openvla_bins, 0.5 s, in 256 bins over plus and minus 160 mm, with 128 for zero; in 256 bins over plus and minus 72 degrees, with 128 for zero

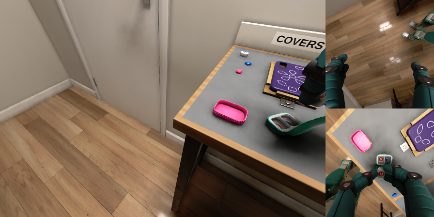R 194 -20 175, -1 70 71, 93 -26 27, 9, tips 0 -12 146, 12 14 146, -12 15 146. L -391 -192 132, 0 71 71, 52 60 -61, 126, tips 0 75 145, 12 -74 147, -12 -74 147. Base. Head -6 45. Camera 193, 0 -71 -70

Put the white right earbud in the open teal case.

131 135 131 128 127 127 0 128 128 128 128 128 128 128 128 128 128 128 128 128 128 128 255 128 128 128 128 128 128 128 128 128 128 128 128 128 128
